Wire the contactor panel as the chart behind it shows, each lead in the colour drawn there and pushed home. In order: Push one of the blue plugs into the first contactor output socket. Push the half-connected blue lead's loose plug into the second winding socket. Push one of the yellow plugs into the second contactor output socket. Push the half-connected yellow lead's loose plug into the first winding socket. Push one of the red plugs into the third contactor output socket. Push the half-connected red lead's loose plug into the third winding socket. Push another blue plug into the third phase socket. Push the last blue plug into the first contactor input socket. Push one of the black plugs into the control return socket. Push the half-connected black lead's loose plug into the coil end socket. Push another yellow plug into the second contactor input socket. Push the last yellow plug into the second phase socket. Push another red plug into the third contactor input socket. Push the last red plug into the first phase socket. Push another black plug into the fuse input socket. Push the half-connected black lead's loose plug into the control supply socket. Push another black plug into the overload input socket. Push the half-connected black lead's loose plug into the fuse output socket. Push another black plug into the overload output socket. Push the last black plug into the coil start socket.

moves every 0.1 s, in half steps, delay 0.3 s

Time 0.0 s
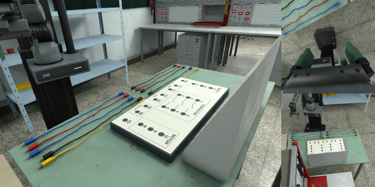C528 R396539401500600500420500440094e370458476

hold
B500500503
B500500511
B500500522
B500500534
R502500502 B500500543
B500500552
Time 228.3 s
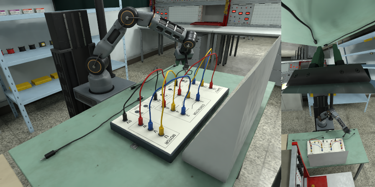C528 R559591520489579560402500481028e484519494

R529520533530518501500
R523518526526516499500
R514514519520512498500
R509508511514510499500
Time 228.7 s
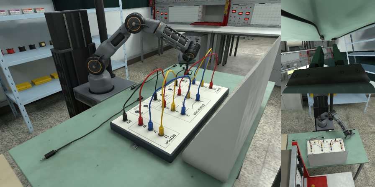C528 R566596530496562579400500495028e492526494

R505504506508506499500
hold
hold
hold
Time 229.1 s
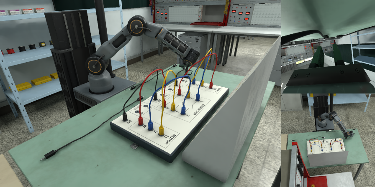C528 R570599534504550586400500504028e495529494

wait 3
R501502512500498500500
R503506528500496500500
R504510540500494500500
R502514544500494500500
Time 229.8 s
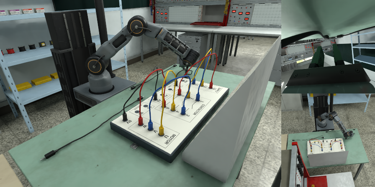C528 R570599534504550587400501504028e495529494

R501522530500496500500
R501524512500498500500
R500522502
R500516500
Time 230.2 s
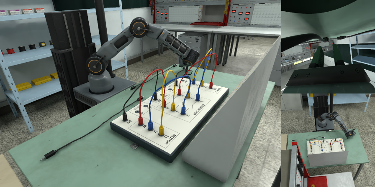C528 R570602543500550587400501500028e497532498

R500510498
hold
hold
R500502500500500500472
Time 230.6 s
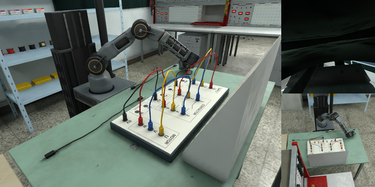C528 R570606544500550587400501499028e499535499

hold
hold
hold
hold
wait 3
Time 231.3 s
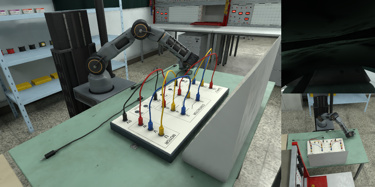C528 R570606543500549587400500499018e499535499

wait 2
R500492500
R500482498498500500500
R500472496492496501500
R497468492486492499500
R494470484480490498500
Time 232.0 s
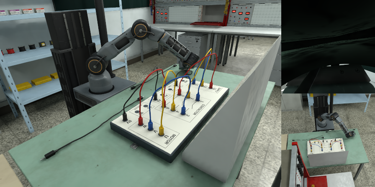C528 R570605543500550587400500499012e499534498

R491474475476486498500
R489478467472484499500
R486480461470482497500
R486482457467482495500
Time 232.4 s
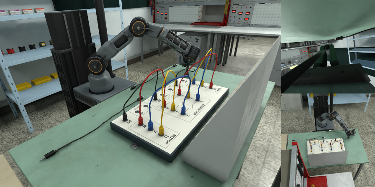C528 R570599541496558581400501494012e496531499

R485486451467482493500
R483488447467480493500
R482488443469480493500
R482488442469482491500
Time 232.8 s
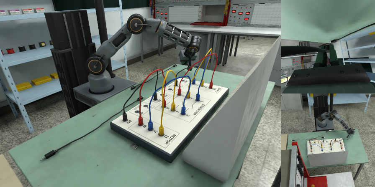C528 R567595533488575565402500481012e493527499

R482490440469482489500
R482492440469482489500
R482492440471482489500
R484492439471480487500
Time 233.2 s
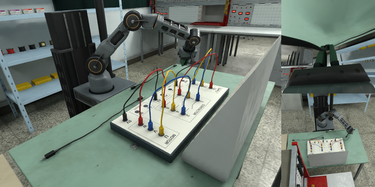C528 R563592521486589543405500467012e489522498

R484492437470482485500
R484494439470482485500
R484494439472482483500
R486494441472482483500
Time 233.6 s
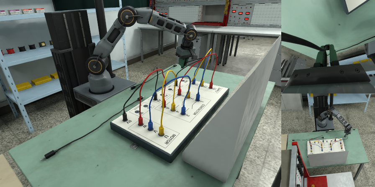C528 R560590509489597523410500456012e483517497

R486494443472482483500
R489496449474482481500
R489498451476482478500
R489498455476482478500
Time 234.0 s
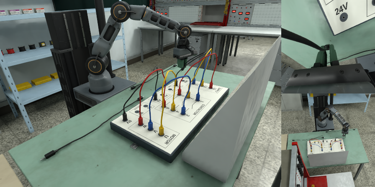C528 R556589493502600497418500442012e474511497

R492498461478484480500
R495500466480486482500
R495502472482486484500
R496504480486488485500
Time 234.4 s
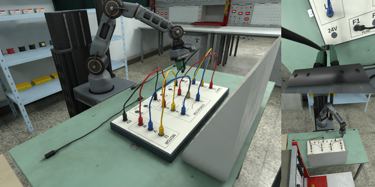C528 R554588482520596480427500431012e466507496

R499506488491492489500
hold
R500502498
hold
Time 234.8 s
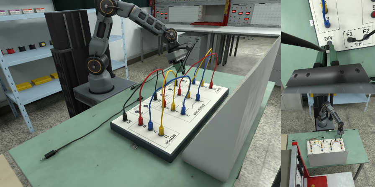C528 R553589476533590471434500425012e460505496

hold
hold
hold
hold
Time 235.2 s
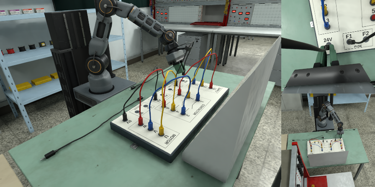C528 R553589475537588469436500423012e460504496

R500510500
R500520500
R500522500
R498518500
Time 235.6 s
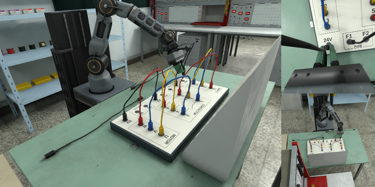C528 R553589475537588469436500423012e460504496

R500514500
R500512500
hold
hold
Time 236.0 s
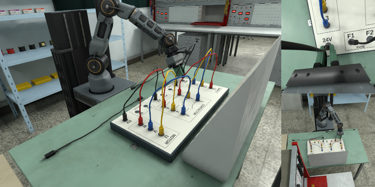C528 R553594475537588469436500423012e462505496

R500518500
R500534500
R500540500
R498542500502500502500
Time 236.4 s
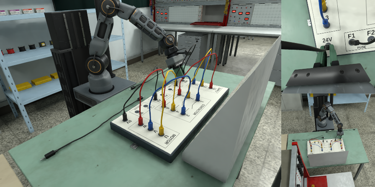C528 R553595475537588469436500423012e463505496

R498538500
hold
R500520500
R500502500
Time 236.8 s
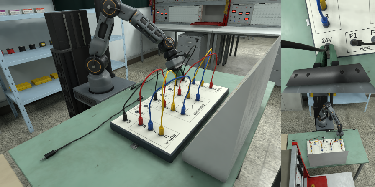C528 R553598475539586468436500423012e464506496

R500496500
R500494500
R500492500
hold
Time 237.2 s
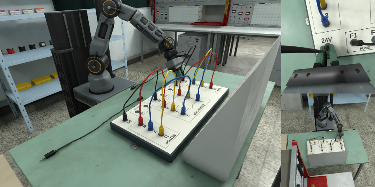C528 R553598475537587469436500423012e464506496

hold
R500500500
hold
hold
hold
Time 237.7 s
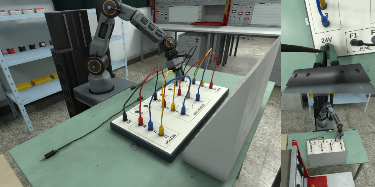C528 R553598475536588470436500423012e464506496

hold
hold
hold
hold
hold
R500500500500500500510
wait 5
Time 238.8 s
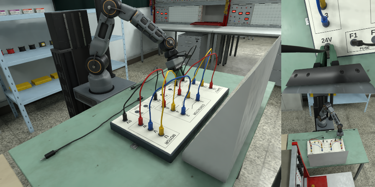C528 R553598475537588469436500423012e464506496

R498496500
R492486505
R487476511502498502500
R482472516504494504500
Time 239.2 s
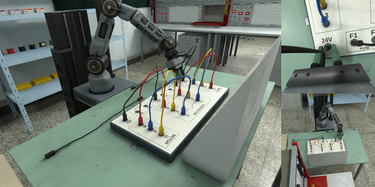C528 R553598475537588469436500423022e464506496

R476470517507488509500
R471468515507482513500
R471464515510480517500
R469462515512476521500
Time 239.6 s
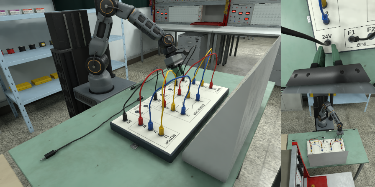C528 R551595477536588471437500422022e460504496

R469462513514474523500
R471462509512474523500
R471462507510472523500
R468464505509472525500
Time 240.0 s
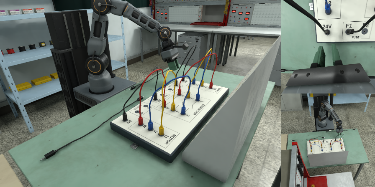C528 R544587481530594482448499414022e453502496

R468468503509474525500
R468474501507474525500
R464478502505474526500
R462486504503474528500
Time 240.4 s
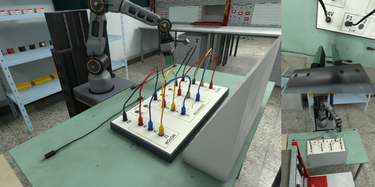C528 R537577483513599496470500405022e450502496

R460492502503474528500
R460500502501474528500
R460508500499474526500
R458514502499474526500
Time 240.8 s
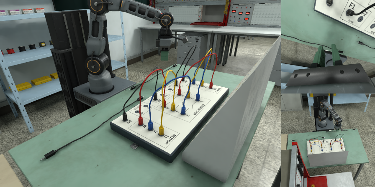C528 R530573483496600501487500401022e450502496

R458518500499474526500
R458522500497474526500
R460526502495474527500
R462528502492474525500
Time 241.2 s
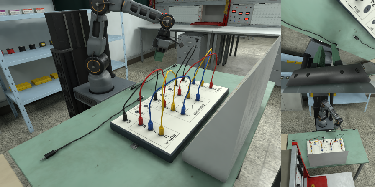C528 R521573484476597498508500400022e452502496

R462532500490474525500
R462534498490474525500
R464534498490474525500
R466532497488474523500
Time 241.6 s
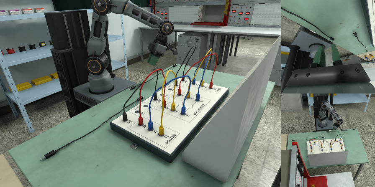C528 R511579484457589486530500405022e454502497

R468532499486474523500
R472532499486474522500
R474532497486474522500
R476528496486474520500
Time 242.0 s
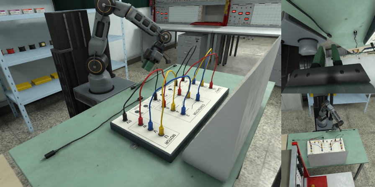C528 R502587483445578469549500413022e457503498

R480526498486476518500
R484524498485478516500
R487520495485482514500
R491514495489486509500
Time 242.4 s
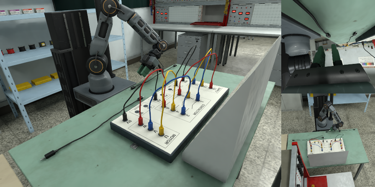C528 R497593483441565452564500423022e462505501

R494510497493490507500
hold
hold
hold
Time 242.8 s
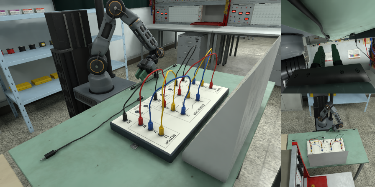C528 R493598482444552435576500435022e467508504

hold
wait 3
R491502489
R479504476
R466506461
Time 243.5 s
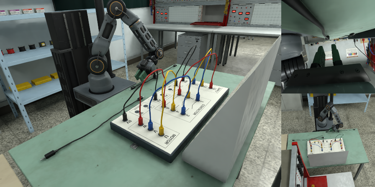C528 R493599482444550434577500436022e468508505

R464510457
R473520469
R488528485
R498526496
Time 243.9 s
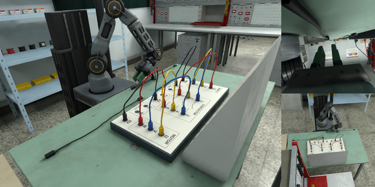C528 R489600477444550434577500436022e466507503

R498518500
hold
R500502500
R500502500500500500478
